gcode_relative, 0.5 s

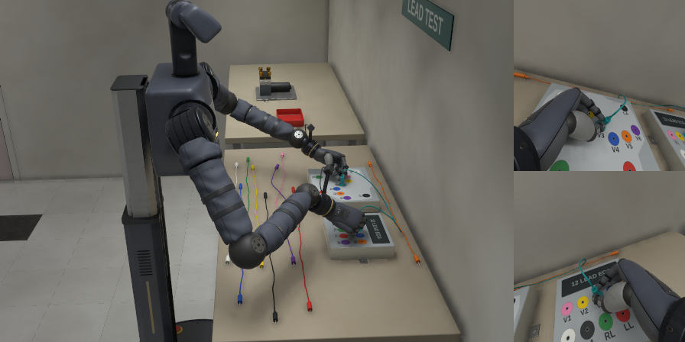R 548 -71 71, 38 59 -71, 81 -59 -5, 1, tips 12 36 124, 16 58 125, 7 45 63, -10 43 56, -22 41 51. L 552 251 72, 19 -82 -54, -97 -23 2, 0, tips 11 -40 123, 17 -54 124, 7 -45 62, -10 -43 56, -22 -42 51. Base. Camera 196 -1634 1008, 3 90 -43, 100 -4 -2

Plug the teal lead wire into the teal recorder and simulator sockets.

T1 G91 G1 X0.0 Y0.0 Z0.0 A0.0 B0.0 C0.0 S0.0
T1 M100 (thumb) 1.0 2.7 -1.5
T1 M100 (index) 0.8 -3.0 -1.8
T2 G91 G1 X0.3 Y-4.0 Z1.5 A3.2 B-1.2 C-0.1 S0.0
T2 M100 (thumb) -1.9 3.1 0.2
T2 M100 (index) -0.3 -3.8 1.1
T2 M100 (middle) 0.1 0.6 0.9
T2 M100 (ring) 0.1 0.3 0.9
T2 M100 (little) -0.8 -0.5 -0.9
